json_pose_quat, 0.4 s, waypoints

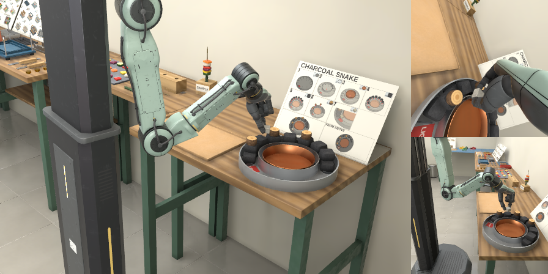R 528 -86 122, 23 -26 -94, 77 64 1, 12, tips 19 35 148, 20 78 150, 8 54 76, -13 51 67. Base. Camera -647 -1196 836, 57 70 -43, 78 -63 3
{"arm": {"position": [0.528, -0.086, 0.122], "rotation": [0.161, 0.418, 0.891, -0.068], "gripper": 0.012, "thumb": [0.019, 0.035, 0.148], "index": [0.020, 0.078, 0.150], "middle": [0.008, 0.054, 0.076], "ring": [-0.013, 0.051, 0.067]}, "base": [0.000, 0.000, 0.000]}

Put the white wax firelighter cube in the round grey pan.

{"arm": {"position": [0.435, -0.134, 0.099], "rotation": [0.171, 0.223, 0.959, -0.036], "gripper": 0.000, "thumb": [0.021, 0.054, 0.143], "index": [0.023, 0.059, 0.144], "ring": [-0.013, 0.051, 0.068]}}
